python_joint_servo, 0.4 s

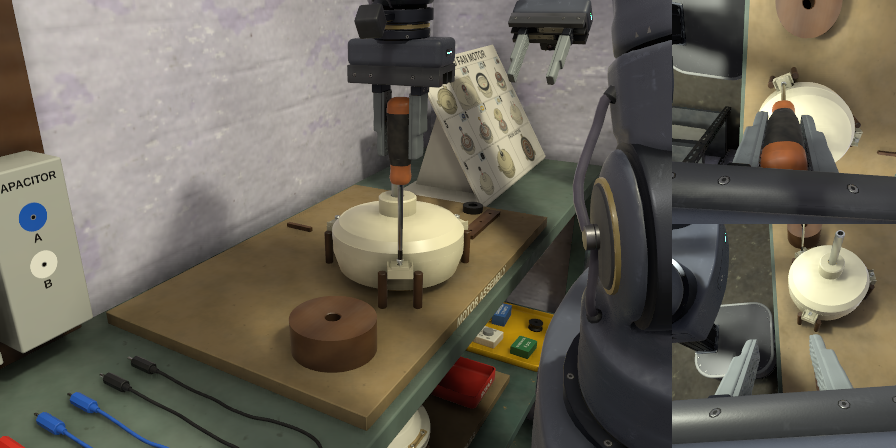R joints 72 9 37 97 15 90 -127, 330 -342 278, 1 70 -71, 100 0 1, 46. L joints -66 37 -36 96 5 64 124, 385 -31 231, 0 0 -100, 100 6 0, 29. Torso joints 542. Base. Camera 60 577 405, 53 -77 -37, -83 -56 -3
right.servo_j([1.251, 0.161, 0.638, 1.695, 0.255, 1.563, -2.217])
right.gripper.move(0.046)
left.servo_j([-1.156, 0.653, -0.634, 1.671, 0.091, 1.120, 2.170])
left.gripper.move(0.029)
torso.move(0.542)
base.move(0.000, 0.000, 0.000)

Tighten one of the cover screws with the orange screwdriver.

right.servo_j([1.250, 0.162, 0.638, 1.693, 0.255, 1.563, -2.215])
left.servo_j([-1.044, 0.621, -0.469, 1.671, -0.017, 1.109, 1.636])
left.gripper.move(0.000)
